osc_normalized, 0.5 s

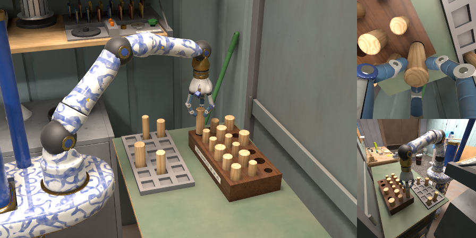R 614 143 166, 0 -1 -100, -49 87 -1, 28, tips 0 -23 146, 20 11 146, -18 11 146. Base. Camera -35 -1300 989, 32 82 -48, 93 -36 0

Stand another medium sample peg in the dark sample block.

[-0.001, 0.002, -0.280, -0.006, -0.010, -0.001, 0.81, 0.000, 0.000, 0.000, 0.000, 0.000, 0.000, 0.000, 0.000, 0.000, 0.000, 0.000, 0.000]
